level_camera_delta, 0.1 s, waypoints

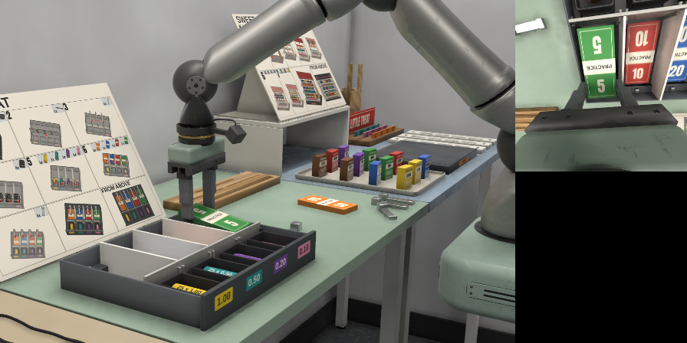R -98 345 1216, 2 100 4, -51 5 -86, 55. Base. Camera 415, 0 22 97, 100 -2 0

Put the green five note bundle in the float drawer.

R502506498500500500490
